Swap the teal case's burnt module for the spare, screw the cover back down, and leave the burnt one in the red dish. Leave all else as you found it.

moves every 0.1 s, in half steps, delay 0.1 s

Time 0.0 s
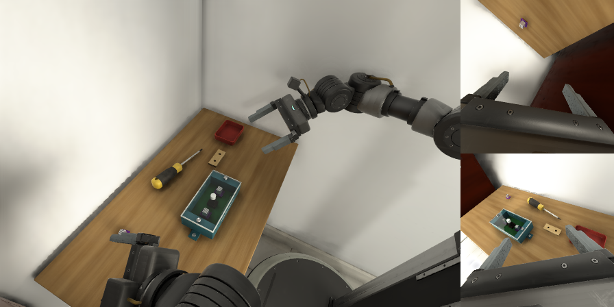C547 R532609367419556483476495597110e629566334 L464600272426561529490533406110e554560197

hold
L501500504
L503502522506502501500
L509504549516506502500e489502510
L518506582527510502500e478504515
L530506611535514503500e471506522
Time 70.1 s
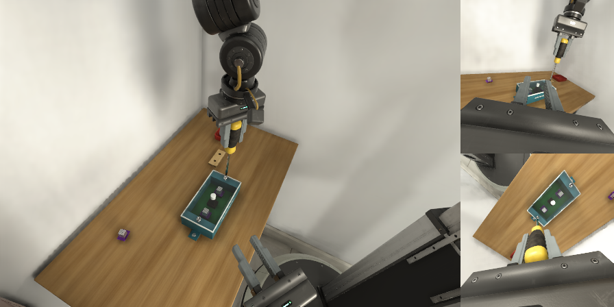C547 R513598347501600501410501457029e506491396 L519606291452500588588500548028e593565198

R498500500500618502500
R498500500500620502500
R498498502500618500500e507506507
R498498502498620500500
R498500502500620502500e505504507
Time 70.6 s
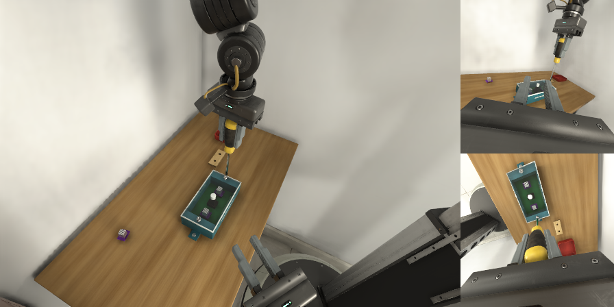C547 R513597347500600500421500562029e508494398 L519606291452500588588500548028e593565198

R498500502500618502500
R498500502500618500500
R500500502500620500500
R501500504500620500500e507506505
R503498504500620500500
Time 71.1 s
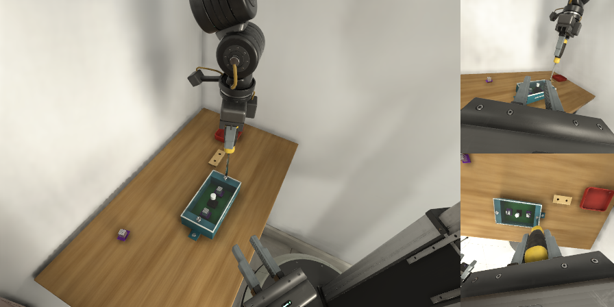C547 R512598348500600500521500598029e510496400 L519606291452500588588500548028e593565198

R503498504500620500500
R502500502500620500500e505506503
R502500500500618500500
R504498499500618500500
R504498499500620500500
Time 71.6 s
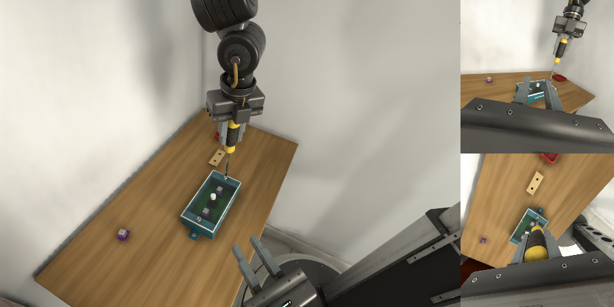C547 R513598348500600500597500524029e512498402 L519606291452500588588500548028e593565198

R504502499500616500500e504508499
R504508499500602500500
R504514499500570500500
R500512500500496500500
R498504500500422500500
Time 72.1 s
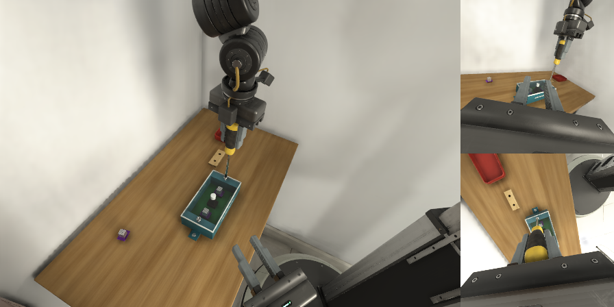C547 R514599348500600500584500445029e514501402 L519606291452500588588500548028e593565198

R498502500500388498500e491490493
R498502500500380498500
R498502500500378498500
R498502498500380500500e491490493
R500502498500380500500
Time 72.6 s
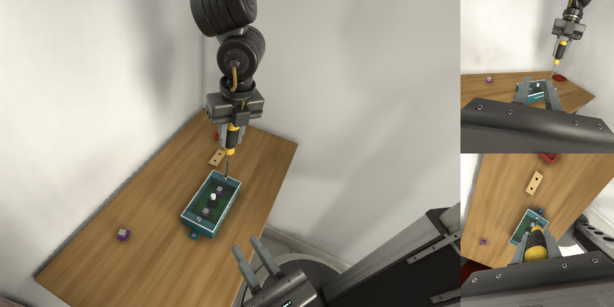C547 R513599349500600500590500544029e513499402 L519606291452500588588500548028e593565198

R500502498500378498500
R499502496500378498500e491490491
R499502496500380498500
R502502498500382498500
R502502498500380498500
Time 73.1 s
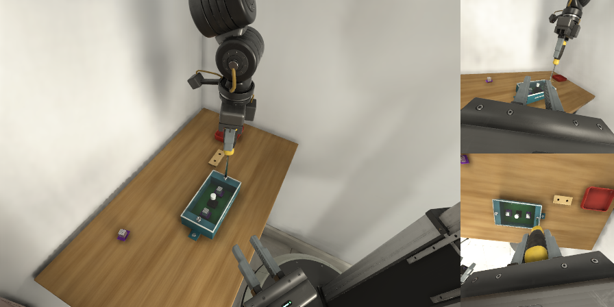C547 R512599348500600500500500600029e510496399 L519606291452500588588500548028e593565198

R504502497500380498500e488490488
R504502497500380498500
R504502497500380498500
R504502499500380498500e490488489
R504502499500380498500
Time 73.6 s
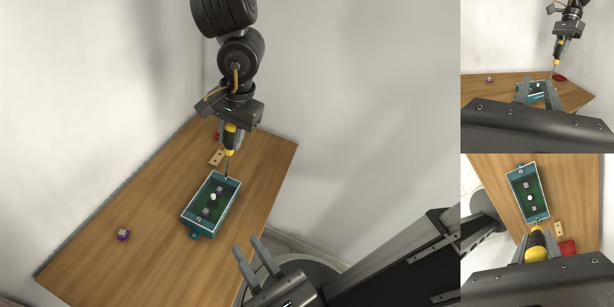C547 R512599347500600500410500543029e508494397 L519606291452500588588500548028e593565198

R504502499500380500500e504508501
R504502501502378500500
R505502503500382498500
R503502504500380498500
R502502502502388500500
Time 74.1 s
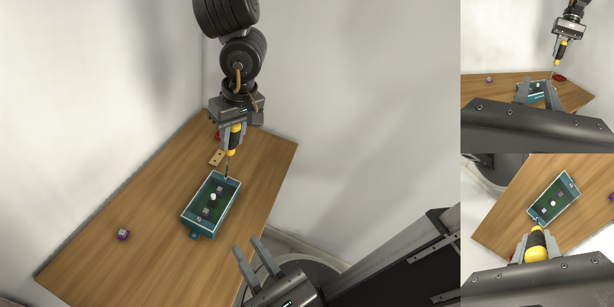C547 R514599347500600500421500438029e507493397 L519606291452500588588500548028e593565198

R502502502502428500500
hold
hold
hold
R500494500500520500500
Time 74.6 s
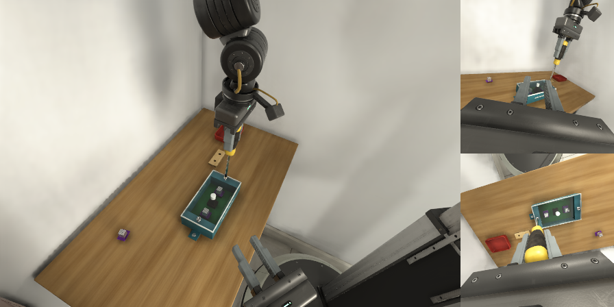C547 R514599347500600500454500411029e507493397 L519606291452500588588500548028e593565198

R498486500500544500500
R498488498500576500500e498492498
R498494498500604500500
R498498498500616500500
R498500498500618500500
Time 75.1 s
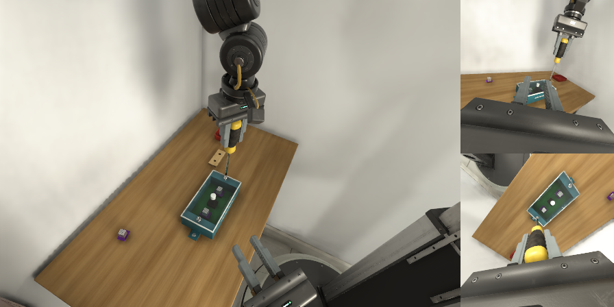C547 R513597347500600500410500456029e507492397 L519606291452500588588500548028e593565198

R496500501500620500500
R496500501500620500500e503504504
R498500500500620502500
R498498500500620502500
R498498502500620500500
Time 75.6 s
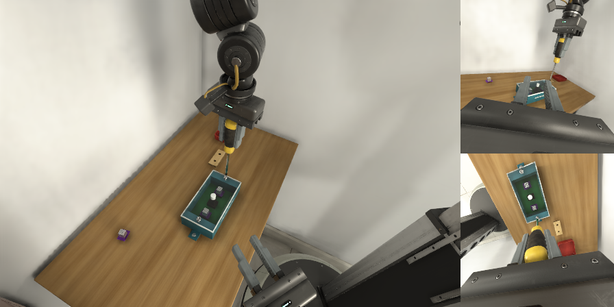C547 R513597347500600500421500562029e509494398 L519606291452500588588500548028e593565198

R499500504500618500500e505502505
R501500504500620500500
R500500502500620500500
R500500502500620500500
R503498504502620500500
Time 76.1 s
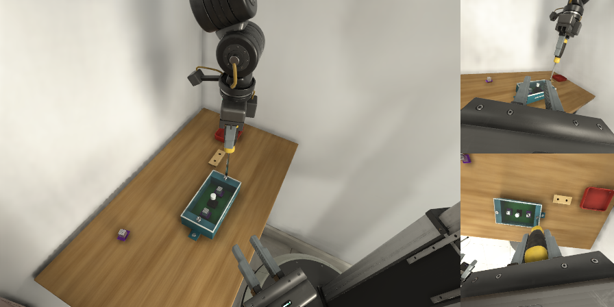C547 R512597348500600500521500598029e511496401 L519606291452500588588500548028e593565198

R503498504500620500500e506506503
R502500502500620502500
R504500501500618500500
R504500499500620500500e504508499
R504500499500618500500
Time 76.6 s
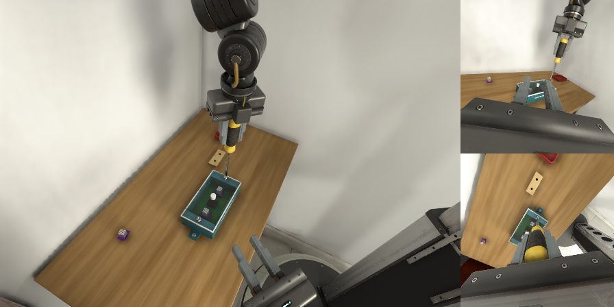C547 R513597349500600500597500524029e513499402 L519606291452500588588500548028e593565198

R504500499500616500500
R504508499500602500500
R502514498500570500500e502510498
R500510500500496500500e497500496
R498504500500424500500e495494497
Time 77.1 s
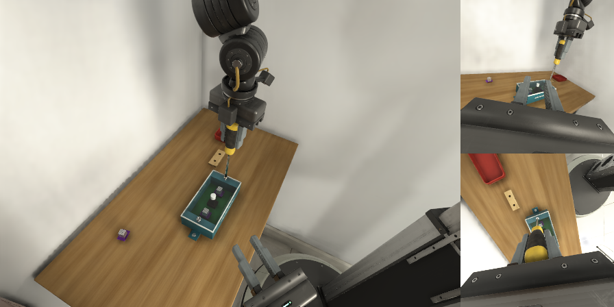C547 R514599348500600500583500444029e514501403 L519606291452500588588500548028e593565198

R496502501500388500500
R496502501500382500500
R498502500500382498500e491490495
R498502498500382498500
R498502498500382500500
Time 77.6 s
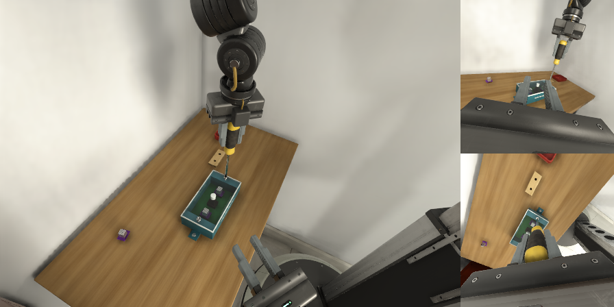C547 R513599349500600500591500541029e513499402 L519606291452500588588500548028e593565198

R500502498500380500500
R499502496500382498500e491492491
R499502496500380498500
R502502498500382498500e491490493
R502502498500382498500
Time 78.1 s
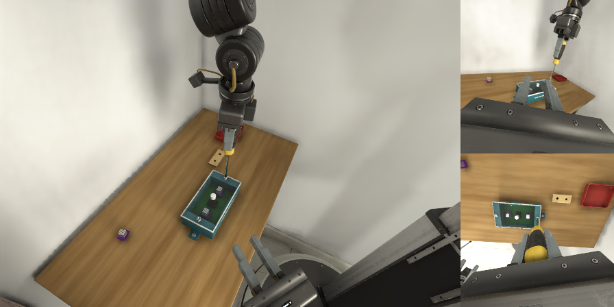C547 R512599348500600500505500600029e511497400 L519606291452500588588500548028e593565198

R504502497500380498500
R504502497500380498500e490492489
R504502497500384500500
R504502499500384498500
R504502499500382498500e491488491
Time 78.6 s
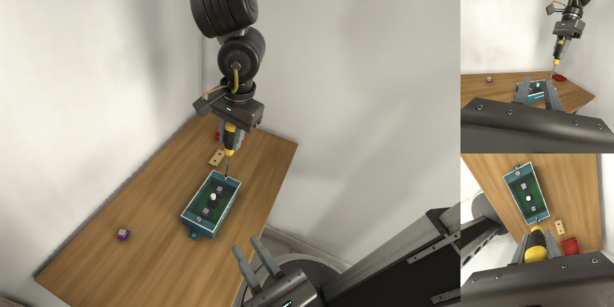C547 R513599347500600500413500550029e509495398 L519606291452500588588500548028e593565198

R504502499502388498500
R502502500502430500500
R500502502500474500500
R500502502500496498500
hold
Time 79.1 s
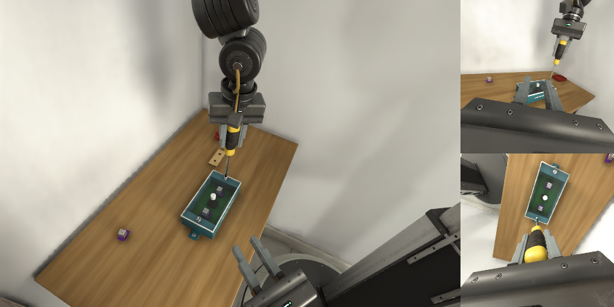C547 R513599347500600500401500487029e507493397 L519606291452500588588500548028e593565198

hold
R500496500 L498500502
R501490496 L495500507
R498480484500496500500 L492498515
R495472466500490500500 L489498520500502500500
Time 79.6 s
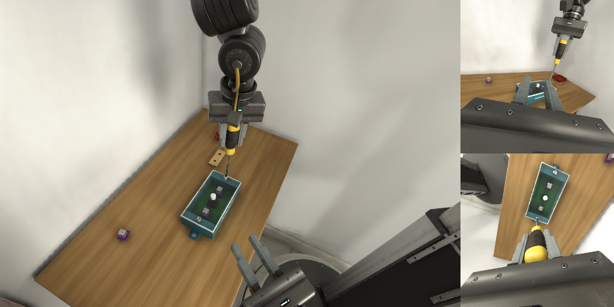C547 R513598346501600500401501487029e507493397 L518606292452500588588500548028e592565198

R494472440500482500500 L487500522
R491478419500476500500 L487500522
R489486407502474500500 L485500522
R488494403500474500500e459498395 L485500524
R489498407500474500500 L484500529
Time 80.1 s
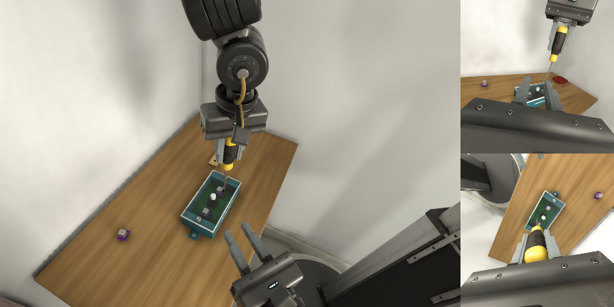C547 R511592327501600501405501468029e498491380 L514606299452500588588500548028e588565204

R492498414500476500500 L484500532
R495496434498482500500 L481500537
R496498458498488500500 L481500537
R497498480 L481500537
L483500537
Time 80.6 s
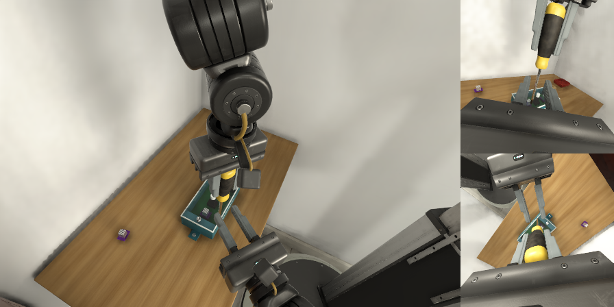C547 R509592309500600500412500453029e492491360 L510606308452500588588500548028e582565212

L486500528
L492500515
L497500506
L498500500
hold
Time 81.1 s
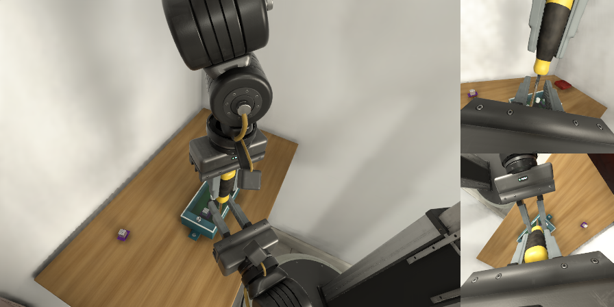C547 R509592309500600500412500453029e492491359 L507606313452500588588500548028e578564218

hold
L500500500500500500472
hold
hold
hold
hold
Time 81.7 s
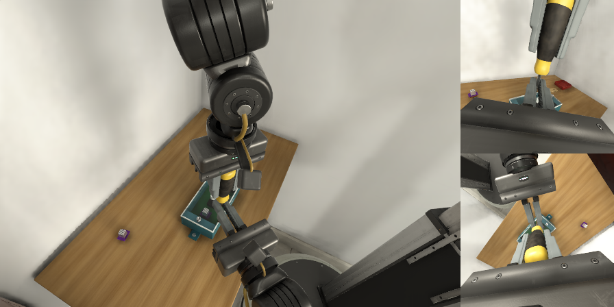C547 R509592309500600500412500453029e492491359 L507606313452500588588500548005e578564218

hold
hold
hold
R500500500500500500519
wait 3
R500500500
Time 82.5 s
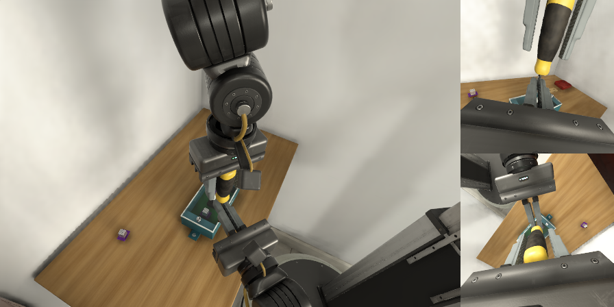C547 R509592309501600500412500453048e492491359 L507606313452500588588500548004e578564218

hold
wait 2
L505500491
L512500482
L520500467
L524498456500502500500
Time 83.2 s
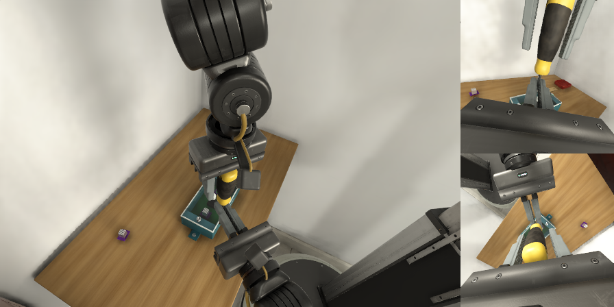C547 R509592310501600500412500453048e492491359 L508606311452500588588500548004e580565216

R500502500500504502500 L527500450500506500500
R501506504500512502500 L529500449500512500500
R500518514499532506500 L532500455500524500500
R497530523497556510500 L531500459500536500500
R497546535494580513500 L527500462500544500500
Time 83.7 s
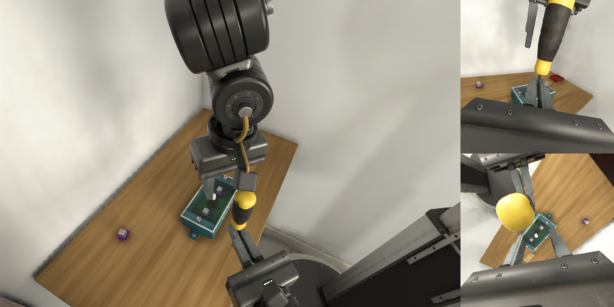C547 R509594311498600500407498463048e492493360 L515606299461501592592500539004e583564202

R496554543492598515500 L526500466502544500500
R499558547488606516500 L521500475500536500500
R498558545482608517500e540558557 L514500482500524500500
R499560547480608517500e547558562 L507500491500512500500
R498558543476604517482e553558563
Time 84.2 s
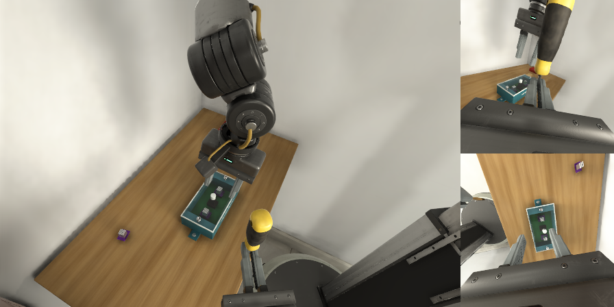C547 R508608321484599499414487549048e500507373 L521606290492500600600500508004e566557195

R499558538474600518500
R499556535474592516500
R497542523479570511500
R498526512485546508500
R499512504491522505500
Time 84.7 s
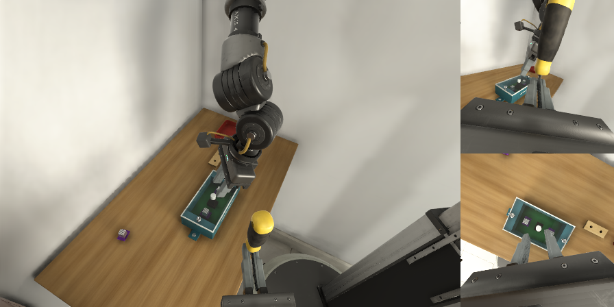C547 R507623331470595499484496599030e515522387 L522606290494501600600500506004e565557195

R498504500496506503500
hold
hold
hold
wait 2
R500506500500500500497
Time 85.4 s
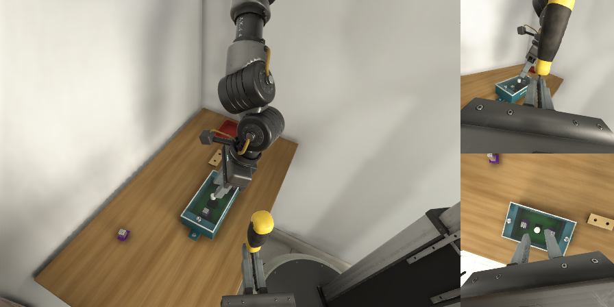C547 R507625332467595498494500600030e517523389 L522606290494500600600500506004e565557195

R498514498500500500496
R496522499500500500506
R492526499
R494524499
R494520499
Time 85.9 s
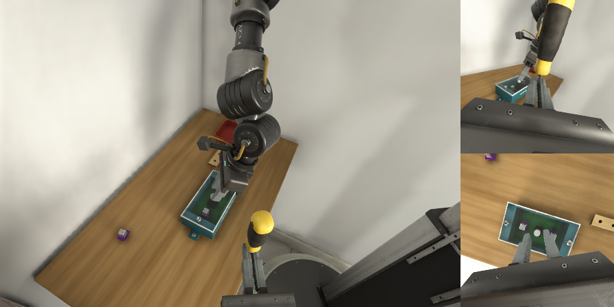C547 R506630332467594498494500600026e517525388 L522606290494500600600500506004e565557195

R496514501
R498510500
R498506500
hold
hold
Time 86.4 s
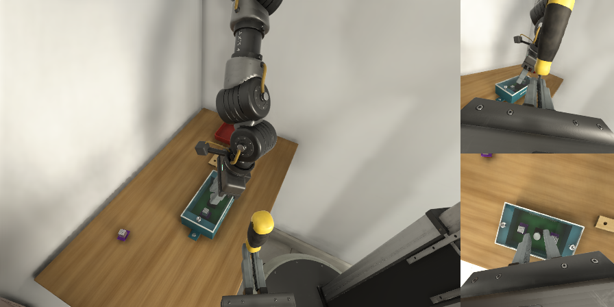C547 R505633332467595498494500600026e518527386 L522606290494500600600500506004e565557195

R500498500500500500474
hold
R500500500
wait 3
R500494500
R500490500
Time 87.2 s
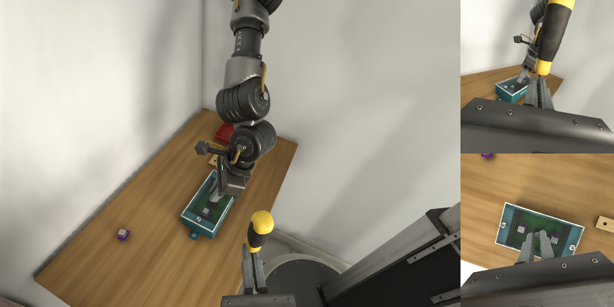C547 R505632332467595498494500600012e518526386 L522606290494500600600500506004e565557195

R500486500
R502486500
hold
hold
hold
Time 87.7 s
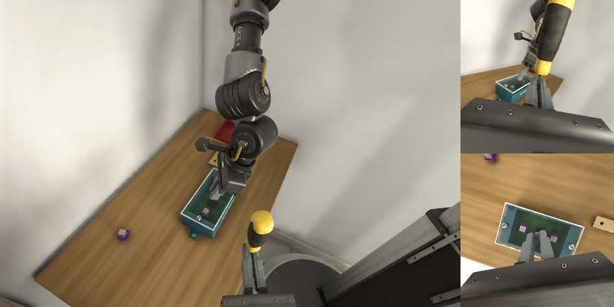C547 R505630331467595498494500600012e517525387 L522606290494500600600500506004e565557195

R498488500
R492472503e491480507
R479452511e486466516
R464440519e483454525
R444450530
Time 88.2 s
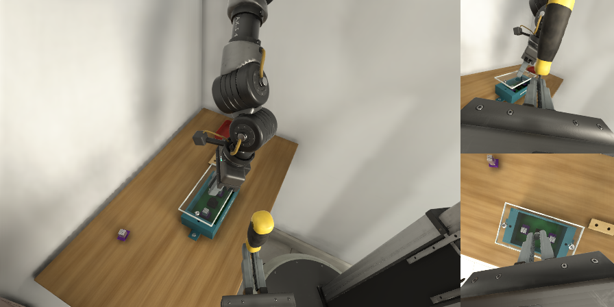C547 R503624333467594498494500600012e516521389 L522606290494500600600500506004e564557195

R426472537
R421508541
R427542539
R442566530
R461576522
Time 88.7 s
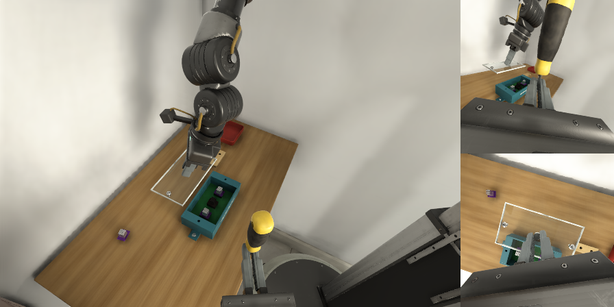C547 R485622342468595498494500600012e514514393 L522606290494501600600500506004e565557195

R479572511
R491560505
R498544502
R502530500
R502516500
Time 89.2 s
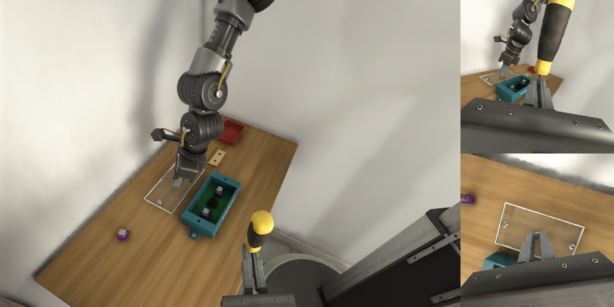C547 R478639345468595498494500600012e516524386 L522606290494500600600500506004e565557195

R500508498
hold
hold
hold
hold
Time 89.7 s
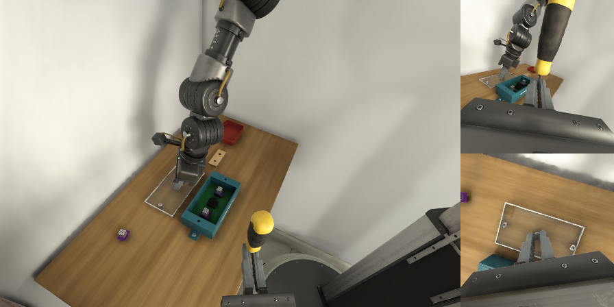C547 R478642345467595498494500600012e516526384 L522606290494500600600500506004e565557195

R502500500500500500515
hold
hold
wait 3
R500492500
R500482500500504498500
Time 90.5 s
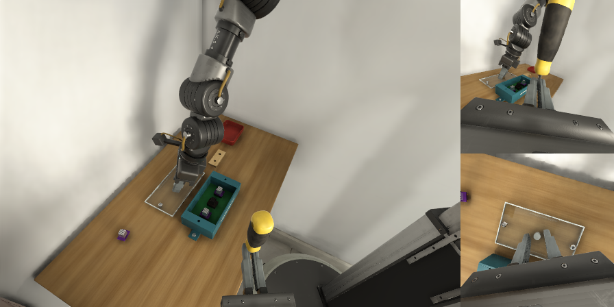C547 R479641345467595498494500600027e516526384 L522606290494500600600500506004e565557195

R504470497499518496500
R509464495499534492500e490484503
R518462487498560488500e488494488
R528466482500582484500e490510469
R537476475504594485500e493526449
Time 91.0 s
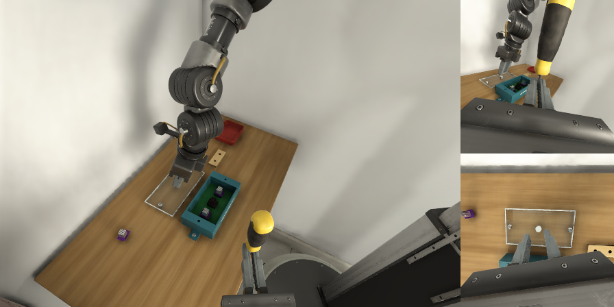C547 R482633344475597507528501596027e514523385 L522606290494500600600500506004e565557195

R540484472508600487500e494536430
R544490468511602492500e494538416
R546494467518604496500e493534404
R548498465522602499500e482518389
R550502465527600502500e475498380
